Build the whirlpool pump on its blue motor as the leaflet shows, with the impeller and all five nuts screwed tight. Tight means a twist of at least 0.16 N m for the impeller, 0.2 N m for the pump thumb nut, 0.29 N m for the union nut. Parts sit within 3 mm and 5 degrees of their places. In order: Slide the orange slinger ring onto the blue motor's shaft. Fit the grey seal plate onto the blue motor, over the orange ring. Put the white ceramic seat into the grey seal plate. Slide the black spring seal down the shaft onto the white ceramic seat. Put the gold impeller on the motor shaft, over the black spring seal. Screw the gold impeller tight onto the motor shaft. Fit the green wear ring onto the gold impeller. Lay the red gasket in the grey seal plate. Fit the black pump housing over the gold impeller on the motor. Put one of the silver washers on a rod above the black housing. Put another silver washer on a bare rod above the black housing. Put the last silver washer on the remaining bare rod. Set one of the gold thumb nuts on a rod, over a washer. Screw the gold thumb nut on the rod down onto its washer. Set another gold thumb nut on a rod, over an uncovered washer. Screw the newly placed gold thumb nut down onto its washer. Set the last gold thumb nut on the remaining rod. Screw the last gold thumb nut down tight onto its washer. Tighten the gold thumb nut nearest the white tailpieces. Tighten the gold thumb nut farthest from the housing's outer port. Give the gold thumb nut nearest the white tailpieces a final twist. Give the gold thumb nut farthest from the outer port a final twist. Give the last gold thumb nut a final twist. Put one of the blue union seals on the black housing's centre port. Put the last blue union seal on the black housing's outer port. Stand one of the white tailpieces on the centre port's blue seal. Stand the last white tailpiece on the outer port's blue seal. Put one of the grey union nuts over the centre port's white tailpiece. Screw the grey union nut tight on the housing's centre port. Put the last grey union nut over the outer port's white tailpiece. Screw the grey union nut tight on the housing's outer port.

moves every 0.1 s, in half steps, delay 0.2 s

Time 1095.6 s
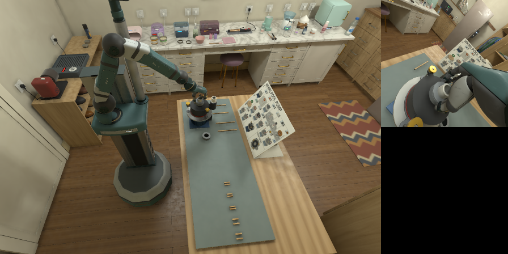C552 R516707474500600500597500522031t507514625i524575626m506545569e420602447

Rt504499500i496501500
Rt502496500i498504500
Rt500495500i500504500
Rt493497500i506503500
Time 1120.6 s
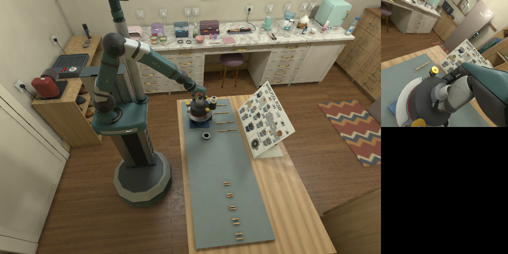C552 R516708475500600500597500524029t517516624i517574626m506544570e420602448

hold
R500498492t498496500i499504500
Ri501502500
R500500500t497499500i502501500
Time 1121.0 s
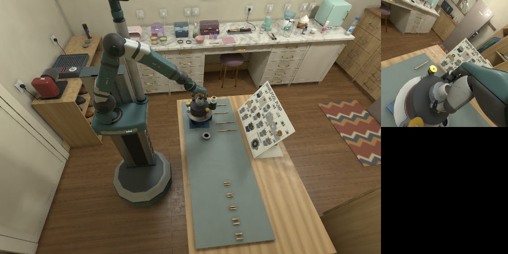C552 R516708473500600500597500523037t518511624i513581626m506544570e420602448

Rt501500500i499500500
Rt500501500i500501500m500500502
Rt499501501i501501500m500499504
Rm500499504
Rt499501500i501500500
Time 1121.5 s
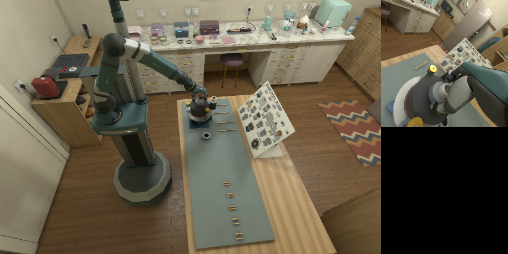C552 R516707473500600500597500523038t517510624i514582625m506544571e420602447

hold
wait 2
R500478500t500496500i500503500m500501501
R500456494
R507456469497504500500t500497500
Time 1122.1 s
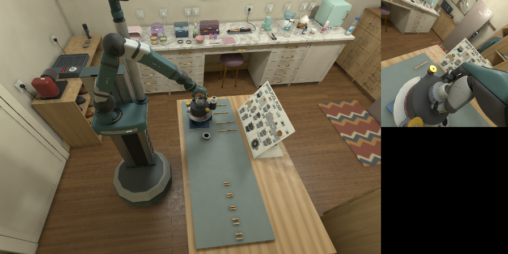C552 R516707473500600500597500523037t515511624i515583626m506543574e420602447

R518468439497508500500
R525486416494510500500
R528500405494512500500m500499500
R527510404494512500500
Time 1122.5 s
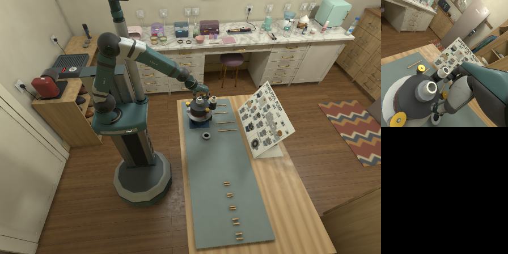C552 R519699465500600498598500519042t515508624i515585626m506544575e416600445

R525520405493510498500
R526540412493510498500
R521560425494508500500
R513578446496506498500
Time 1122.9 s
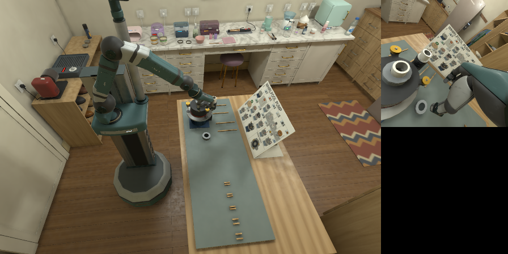C552 R525702445501600494599500511042t515508624i515585626m506543575e420602440

R508590466
R504598483
R500598492
R497594497500500500500
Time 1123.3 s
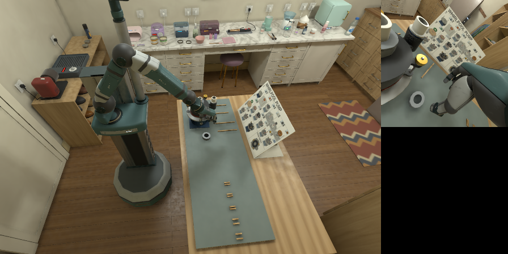C552 R528717436501600492600500507042t515508624i515586626m506543575e431608437

R497584500
R500562500
R500540500
R499518499
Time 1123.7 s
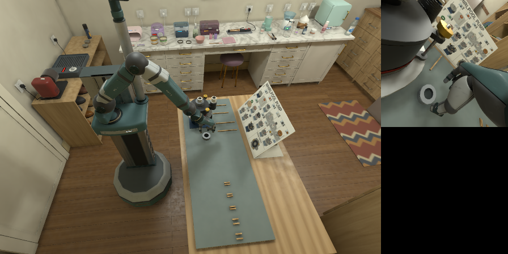C552 R528738435500600491600500507042t515508624i515586626m506543575e442617436

hold
R499500501
hold
hold
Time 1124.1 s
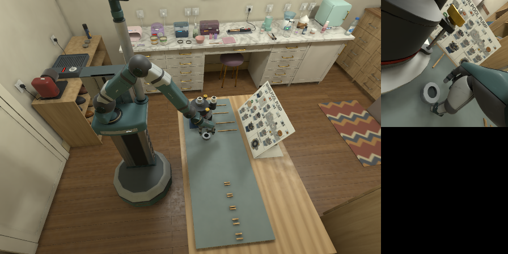C552 R528743434500600491600500507042t515508624i515586626m506543575e445620436

hold
R498512507500498500500
R496524514
R498530513500498500500
R498528507
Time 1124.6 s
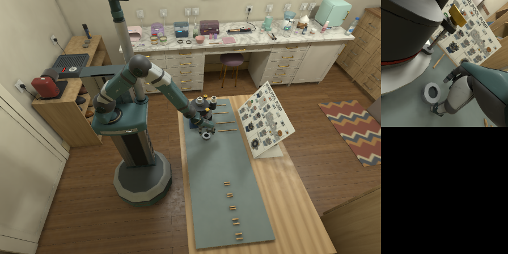C552 R528743435501600491600500507042t515508624i515586626m506543575e446621436

R497522503
R499516501
hold
R500504500
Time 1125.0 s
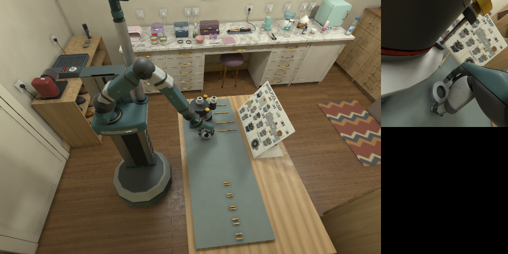C552 R527749437500600491600500508042t515508624i515586626m506543575e449624437

R500500500
hold
hold
hold
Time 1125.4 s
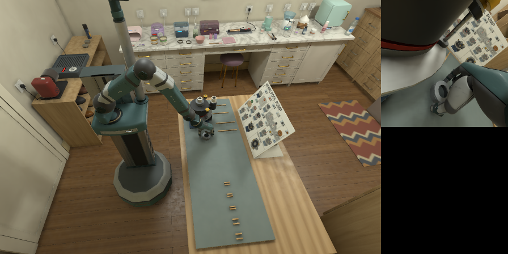C552 R527751437501600491600500508042t515508624i515586626m506543575e450625437

Rt500505500i500496500
hold
Rt500505500i500496500
Rt500504500i500495500
Rt500504500i500495500
Ri500495500
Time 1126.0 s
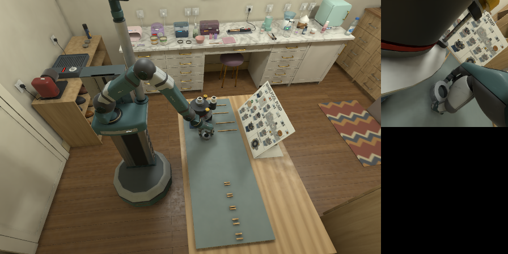C552 R527751437501600491600500508036t515512624i515582626m506543575e450625437

Rt500502500i500497500m500500499
Rt500507499i501493499m500500497
Rt501512499i502488498
Rt501513499m500500497
Rt501515498i501487498m500500497
Rm500500497
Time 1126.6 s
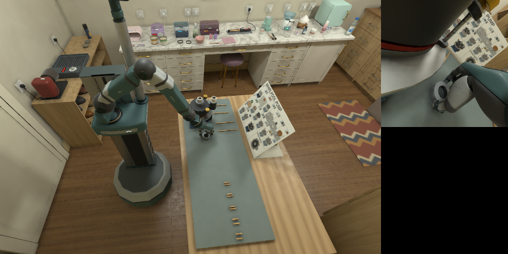C552 R527751437501600491600500508032t515514624i515578625m506543572e450625437

Rm500500497
Ri501487498m500500497
hold
R500488500m500500497
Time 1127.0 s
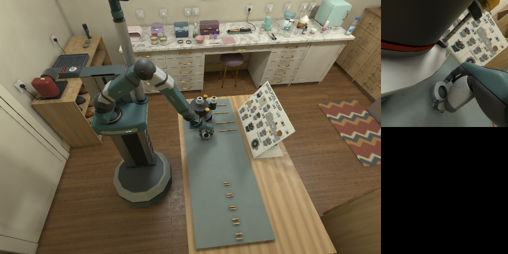C552 R527751437501600491600500508031t515515624i515578625m506543569e450625437

R500466500
R499438501
R500414500t501514498m500501498
R500400500
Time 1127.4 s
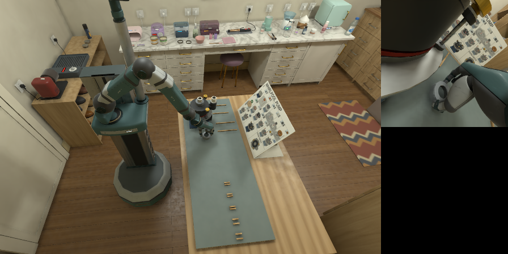C552 R527748437501600491600500508031t515515624i515578625m506543565e448623437

R500396500
R501396507500498500500
R503396516500496500500
R510402529500494500500
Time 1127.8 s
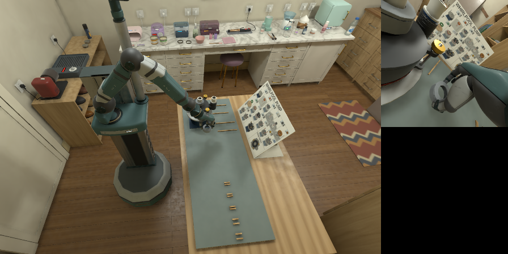C552 R527727437501600491600500508031t515515624i515578625m506544563e436612437

R516410548501490501500
R519424563500488503500
R522436579500486500500
R525446588500484500500
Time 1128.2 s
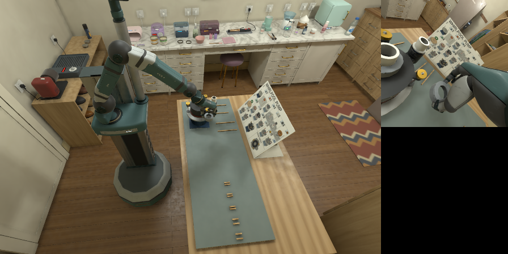C552 R529708442502600491599499512031t515515624i515578625m506544563e426605440

R527454594500484500500
R527466594500484500500
R525478588500486500500
R517496565500490500500
